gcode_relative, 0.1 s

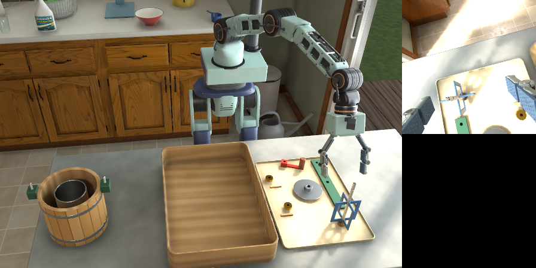R 787 220 248, 42 0 -91, 0 -100 0, 112. Base. Camera 1634 -334 1092, -79 10 -61, 13 99 0

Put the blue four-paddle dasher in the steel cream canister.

M100 (base) 0.0 8.5 0.1
